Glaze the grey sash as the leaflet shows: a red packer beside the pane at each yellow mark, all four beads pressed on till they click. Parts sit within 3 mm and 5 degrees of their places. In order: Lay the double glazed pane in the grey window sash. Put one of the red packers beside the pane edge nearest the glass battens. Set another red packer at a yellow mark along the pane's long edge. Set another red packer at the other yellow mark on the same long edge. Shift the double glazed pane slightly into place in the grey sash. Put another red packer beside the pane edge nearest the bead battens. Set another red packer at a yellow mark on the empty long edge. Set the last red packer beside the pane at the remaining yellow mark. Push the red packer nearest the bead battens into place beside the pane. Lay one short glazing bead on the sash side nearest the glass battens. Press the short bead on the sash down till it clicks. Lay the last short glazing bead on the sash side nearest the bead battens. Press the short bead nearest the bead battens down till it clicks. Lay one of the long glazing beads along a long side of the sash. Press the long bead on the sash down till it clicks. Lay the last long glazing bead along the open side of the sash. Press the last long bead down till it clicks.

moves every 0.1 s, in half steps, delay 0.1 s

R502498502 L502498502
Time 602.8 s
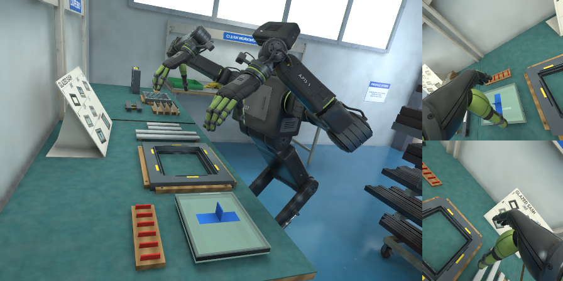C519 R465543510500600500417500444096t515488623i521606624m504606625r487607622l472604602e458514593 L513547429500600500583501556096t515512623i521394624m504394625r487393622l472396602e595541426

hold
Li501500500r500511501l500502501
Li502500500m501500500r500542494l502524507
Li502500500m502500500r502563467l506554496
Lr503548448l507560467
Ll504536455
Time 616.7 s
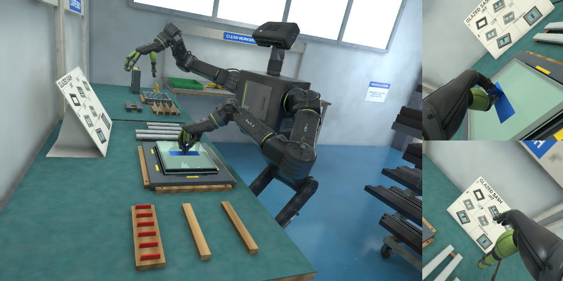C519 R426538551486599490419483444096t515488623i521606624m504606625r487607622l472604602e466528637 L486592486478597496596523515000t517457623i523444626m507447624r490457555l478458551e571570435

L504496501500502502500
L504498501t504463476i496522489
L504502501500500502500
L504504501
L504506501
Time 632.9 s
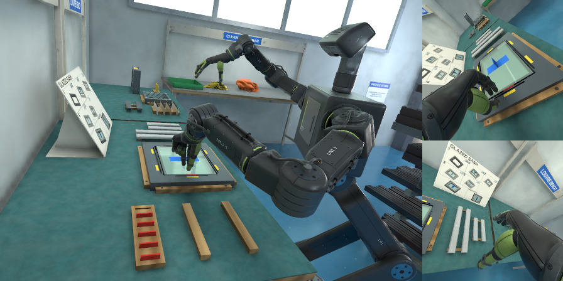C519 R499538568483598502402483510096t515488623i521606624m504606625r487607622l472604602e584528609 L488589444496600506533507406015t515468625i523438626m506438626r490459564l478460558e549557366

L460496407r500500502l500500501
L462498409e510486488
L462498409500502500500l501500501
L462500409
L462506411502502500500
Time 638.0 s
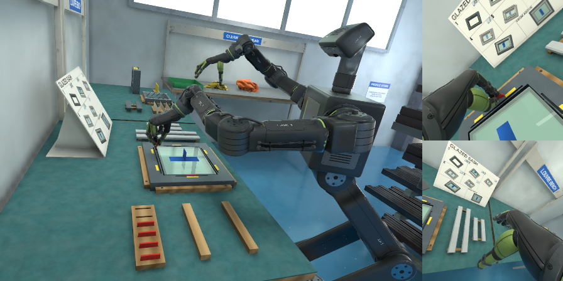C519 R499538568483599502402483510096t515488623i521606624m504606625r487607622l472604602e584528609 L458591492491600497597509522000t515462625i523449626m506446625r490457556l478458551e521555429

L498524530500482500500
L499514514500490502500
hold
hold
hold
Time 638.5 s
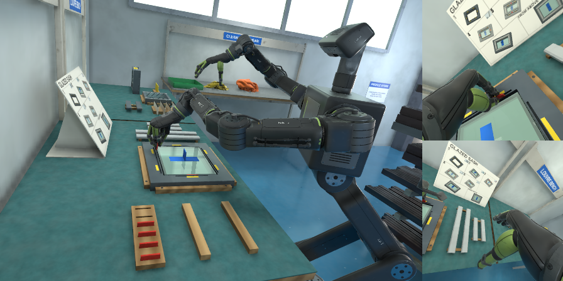C519 R499538568483598502402483510096t515488623i521606624m504606625r487607622l472604602e584528609 L457594496491600495595510530000t515462625i523449626m506446625r490457556l478458551e521556437

L502498498502498500500
L502500498500484498500
L501504496499474496500e505488538
L500506498496480497500
L502506498494492499500e502484523
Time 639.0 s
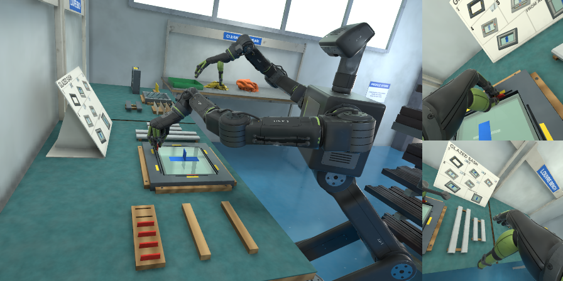C519 R499538568483598501402483510096t515488623i521606624m504606625r487607622l472604602e584528609 L457596496494600494590508543000t515462625i523449626m506446625r490457556l478458551e522554442

L502508498
L501506496
L503510496504502501500e497496493
L503510494509500504500e495498481
L503506494511500504500e496502477
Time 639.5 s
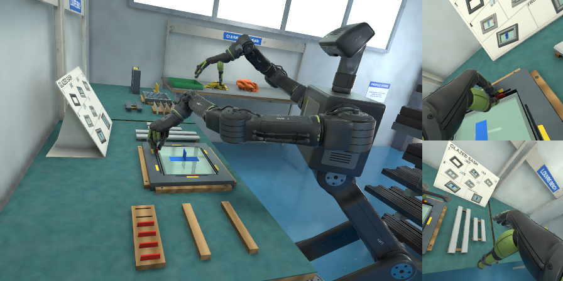C519 R499538568483598502402483510096t515488623i521606624m504606625r487607622l472604602e584528609 L457599496493600495590509543000t515462625i523449626m506446625r490457556l478458551e522553441

L503504496508500501500
hold
L502498498
Lt503489496i500501498m500503499
Lt502492497i501499500m500502499
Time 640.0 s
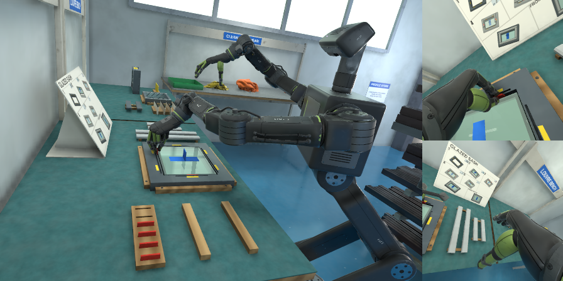C519 R499538568483598502402483510096t515488623i521606624m504606625r487607622l472604602e584528609 L457599495492600498590508543000t515462624i523448626m506446626r490457556l478458551e521553439

Lt500498500i500501500m500501500
L502498498t499503500i499501500m500500499
Lt500505500i499499500m500498499
L502496498t500506500i499495500m500495499
L502492498t500509500i500487500m500493500r500501502l500501501
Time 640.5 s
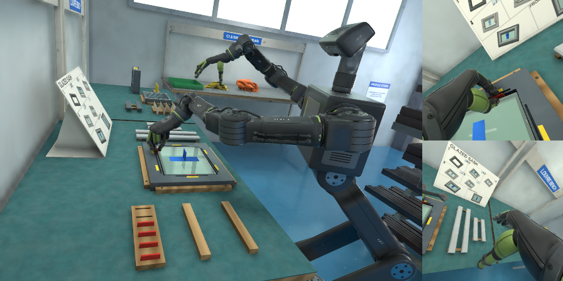C519 R499538568483599502402483510096t515488623i521606624m504606625r487607622l472604602e584528609 L458599495492600498590508543007t515466624i523445626m507443625r490457556l478458551e521553439

L502486498t500506500i500492499m500495500r500502506l501502505
L501480496t500501500i501497499r500501504l500502504
L501474492500502500500t500497500l500500504
L505466474500512500500r500502504l500501504
L506462454500522500500l501501504
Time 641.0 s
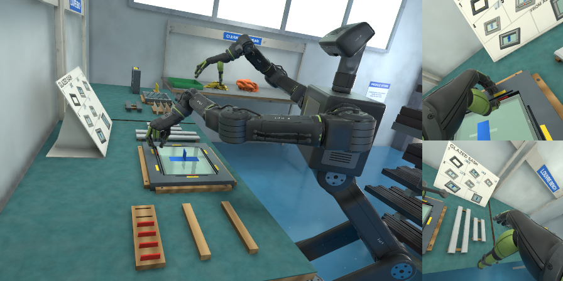C519 R499538568483599501402483510096t515488623i521606624m504606625r487607622l472604602e584528609 L458594494492600498591508540016t515469624i524438625m507438625r490459562l478460557e521551435

L507470440502528500500
L510482437502532500500r500500502
L511490429500534500500r500499501e509496400
L512492425500534500500r500499501
L513496419500536500500
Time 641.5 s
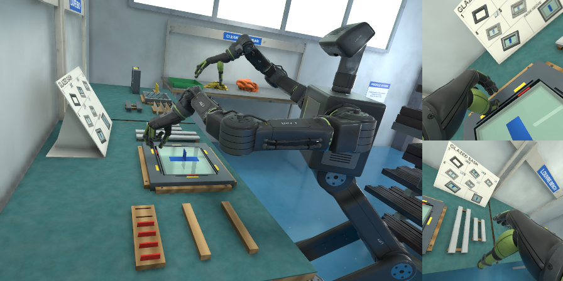C519 R499538568483599501402483510096t515488623i521606624m504606625r487607622l472604602e584528609 L460589476491600501599508511015t515468624i524438625m507438625r490460565l479461559e522550407

L511498417500536500500
L512498415500536500500
L511498417500536500500
L512500415500536500500e551494414
L512498415502534500500e551490424
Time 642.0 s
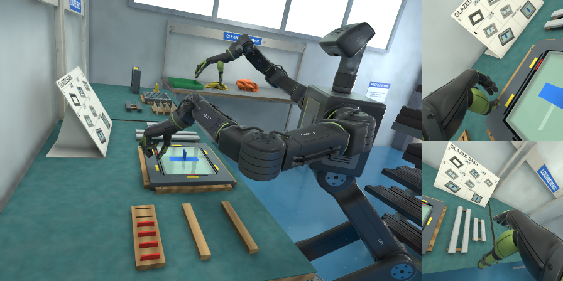C519 R499538568483598501402483510096t515488623i521606624m504606625r487607622l472604602e584528609 L463589453492600503597509476015t515468624i524438625m507438625r490460566l479461559e534550381

L512496415502534500500
L512498415500536498500
L511498417500536498500
L511500417500536500500
L512500415500536502500
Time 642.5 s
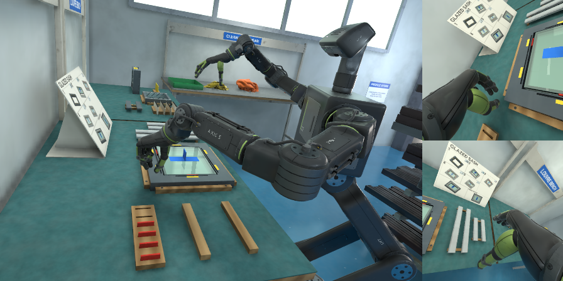C519 R499538568483598502402483510096t515488623i521606624m504606625r487607622l472604602e584528609 L466589430494600506584509446015t515468624i524438625m507438625r490460566l479461559e548549365

L512498415500536500500
L511498417500536500500
L511500421500538500500
L512506423500538500500
L512512427500536502500
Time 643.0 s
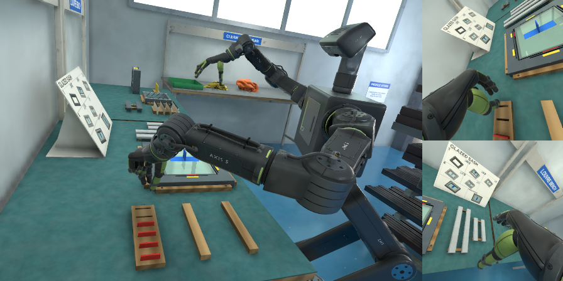C519 R499538568483598502402483510096t515488623i521606624m504606625r487607622l472604602e584528609 L468590407496600508560509420015t515468624i524438625m507438625r490460566l479461559e554550360

L511522433500536502500
L509532439498536500500e483506513
L508540445498534500500
L506542458500528502500
L506536479500516500500
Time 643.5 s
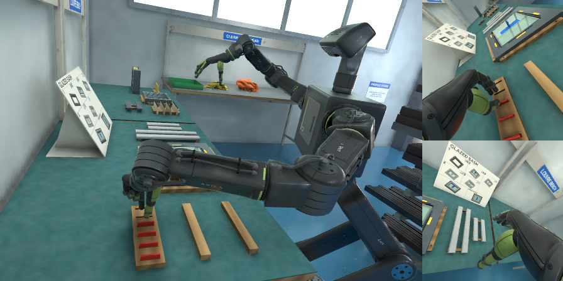C519 R499538568483599502402483510096t515488623i521606624m504606625r487607622l472604602e584528609 L470600391497600509532510406015t515468624i524438625m507438625r490460566l479461559e551553364

L503526493
L502516500498500500500
L502510502
hold
Lt501500500
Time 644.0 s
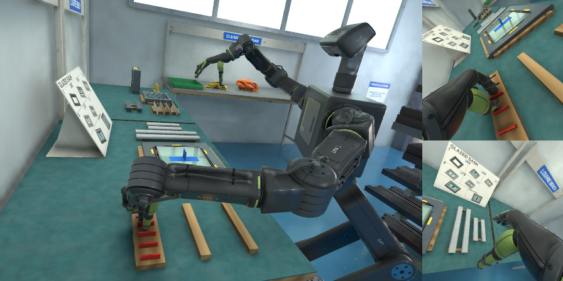C519 R499538568483598502402483510096t515488623i521606624m504606625r487607622l472604602e584528609 L471604390498600509530509405015t514468624i524438625m507438625r490460566l479461559e550555365

hold
hold
L502504500t501496500i500505500m500505500
Lt500496500
Li500506500m500505500
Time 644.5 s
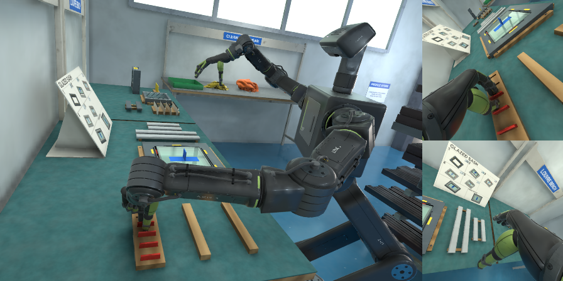C519 R499538568483598502402483510096t515488623i521606624m504606625r487607622l472604602e584528609 L470604390498600509530509405009t515466624i524442626m507442625r490460566l479461559e550555365

Lt500496500i500506500m500505500
Li500506500m500505500
Lt500496500i500501499m500505500
L502502500t500499500i500502499m500501500
L502498500t500496499i499504499m499502499
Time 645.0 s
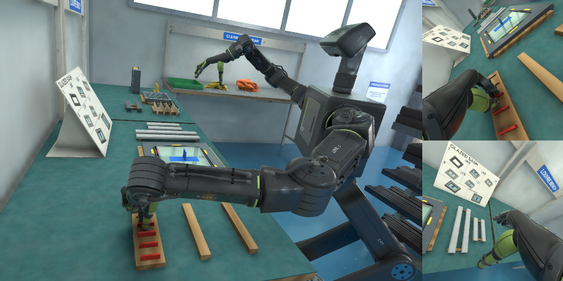C519 R499538568483599502402483510096t515488623i521606624m504606625r487607622l472604602e584528609 L470604390498600509530509405002t515463625i524446625m507446626r490460566l479461559e549555365

L502494500t501492497i499506498m499504497r500500497l500500498
L502486498l501500497
L504476503500496502500t501491497i499506498m500504498r500500497
L503464517500484502500r500500497l501499497
L500456533500474500500r500500497
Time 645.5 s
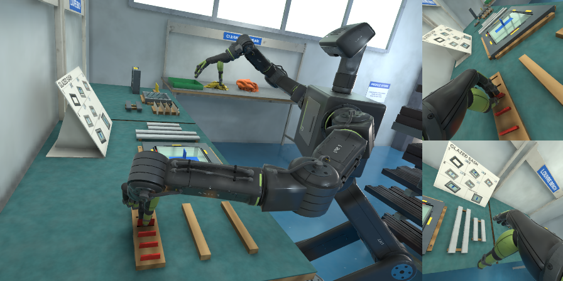C519 R499538568483599502402483510096t515488623i521606624m504606625r487607622l472604602e584528609 L470599392497600508535509407000t515462624i525448625m506447625r490460562l479461556e552553363

L501456541500468500500r500500497l500500498
L501462547500464500500r500499497l500500498
L501468551500464500500
L500472553500464500500e512480490
L500478555500464500500r499499498l500499498
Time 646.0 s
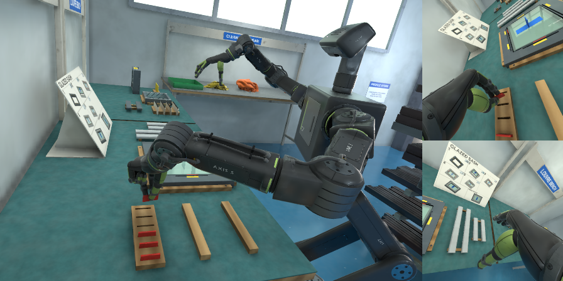C519 R499538568483599502402483510096t515488623i521606624m504606625r487607622l472604602e584528609 L470590404495600506564508423000t515462624i525448625m507447625r490459558l479460553e557549358

L501484559500464502500
L500492563500464500500
L500496565500464500500r500498499l500499499
L500498567500464500500
L500498567500462500500
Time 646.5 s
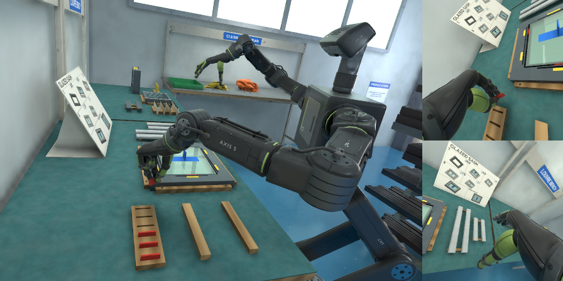C519 R499538568483599502402483510096t515488623i521606624m504606625r487607622l472604602e584528609 L470588422493600504586508449000t515462624i525448625m507447625r490457556l478459551e554547361

L500498565500462500500
L500496565500464500500
L500496565500464500500
L500498565500462502500e448502551
L500500565500462502500e447500557
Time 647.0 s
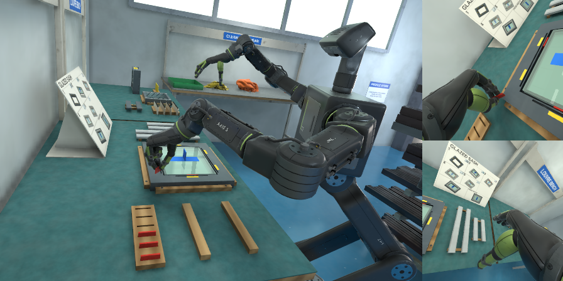C519 R499538568483599502402483510096t515488623i521606624m504606625r487607622l472604602e584528609 L469588440492600501598508482000t515462624i525448625m507447625r490457556l478458551e541549371

L500500563500464500500e447504563
L500502557500464500500e451504566
L500506553500464500500
L501512551500466500500
L501518549498470500500
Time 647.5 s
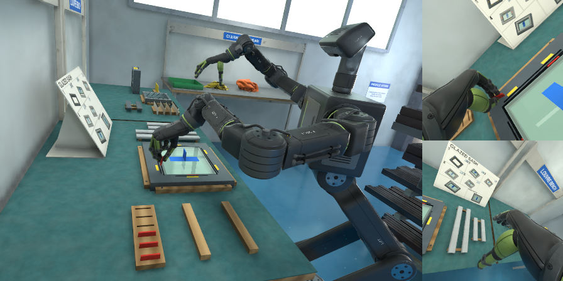C519 R499538568483599502402483510096t515488623i521606624m504606625r487607622l472604602e584528609 L469590456491600498598509516000t515462624i525448625m507447625r490457556l478458551e529550389

L501522541498474500500
L501520529500480500500
L502512513500490500500
hold
hold
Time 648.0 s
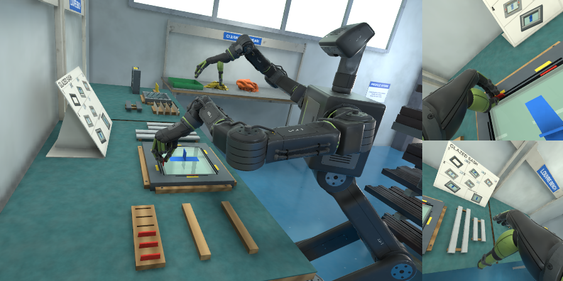C519 R499538568483599502402483510096t515488623i521606624m504606625r487607622l472604602e584528609 L469594462492600496595509530000t515462624i525448625m507447625r490457556l478458551e525553399

hold
L500498498500496500500
L498502498501484496500
L496504497500476492500
L498506498495484493500
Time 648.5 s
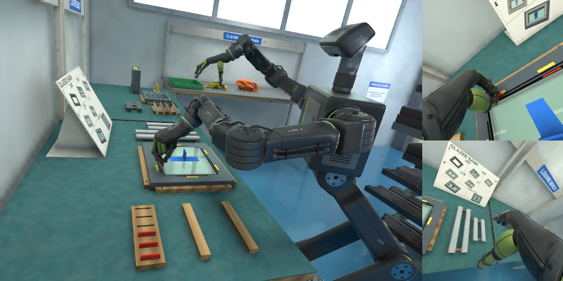C519 R499538568483598502402483510096t515488623i521606624m504606625r487607622l472604602e584528609 L468595462496600496592506540000t515462624i525448625m507447625r490457556l478458551e524553403

L500508498494496497500
L502510498
L502510498500500500500
L501510496504500501500
L501510494510500502500e505504485
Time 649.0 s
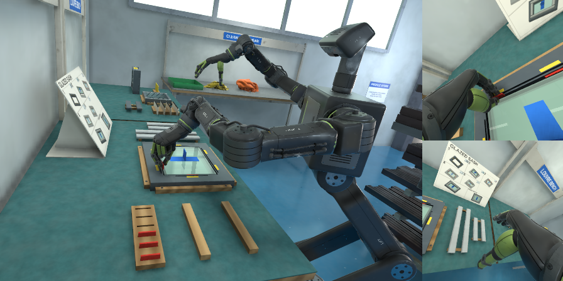C519 R499538568483598502402483510096t515488623i521606624m504606625r487607622l472604602e584528609 L468598462497600494591505542000t515462624i525448625m507447625r490457556l478458551e524555404

L503506494511500504500
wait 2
Lt502491497m499505498
hold
Lt502494498i499503499m500503498
L503500496t500499500i500501500m500501500
